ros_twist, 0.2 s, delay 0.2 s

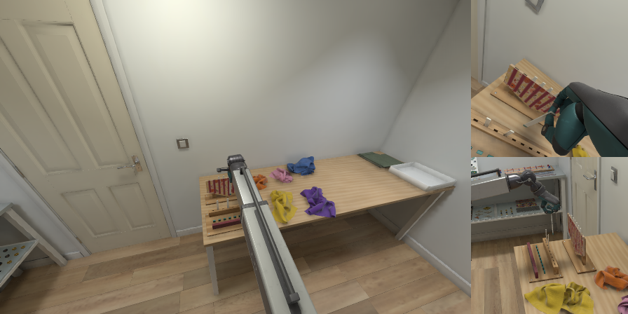R 789 -1 1062, -6 0 -100, 99 -9 -6, 0, tips 18 41 103, 20 52 102, 7 32 73, -8 28 66, -17 31 58. Base. Camera 42 150 1694, 83 -20 -51, -23 -97 0

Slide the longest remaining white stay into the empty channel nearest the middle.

twist: {linear: {x: 0.155, y: 0.103, z: 0.140}, angular: {x: -0.01, y: 0.01, z: -0.01}}
gripper: {position: 0.000}
thumb: {thumb_x: 0.000, thumb_y: 0.000, thumb_z: 0.000}
index: {index_x: 0.000, index_y: 0.000, index_z: 0.000}
middle: {middle_x: 0.000, middle_y: 0.005, middle_z: -0.007}
ring: {ring_x: 0.000, ring_y: 0.000, ring_z: 0.000}
little: {little_x: 0.000, little_y: 0.000, little_z: 0.000}
cmd_vel: {linear: {x: 0.000, y: 0.000}, angular: {z: 0.00}}
